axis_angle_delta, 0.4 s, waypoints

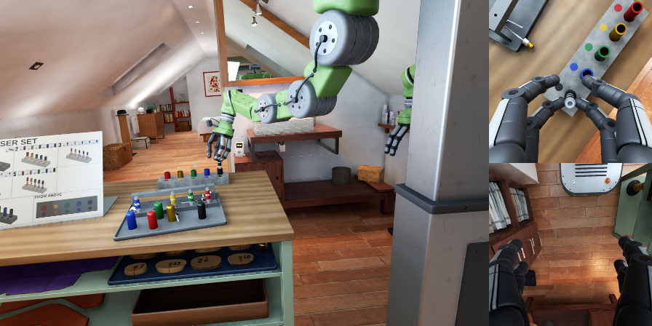R 356 -155 128, 0 0 -100, 0 100 0, 126, tips 18 -74 147, 18 74 147, -18 74 147, -18 -74 147. L 536 554 110, -24 34 -91, 80 60 1, 29, tips 18 23 146, 18 -23 146, -18 -14 147, -18 13 147. Base. Camera -585 448 369, 97 -1 -25, -3 -100 -7

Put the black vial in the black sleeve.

right position: 0.0 0.0 0.0; rotation: 0.99 0.12 0.01 0.1
left position: 0.0 0.1 -2.7; rotation: 0.58 -0.81 -0.12 0.1; gripper: 2.9; thumb: 0.0 -0.1 0.0; index: 0.0 0.0 0.0; middle: 0.0 0.7 -0.2; ring: 0.0 -0.7 -0.2
base: 0.0 0.0 0.0
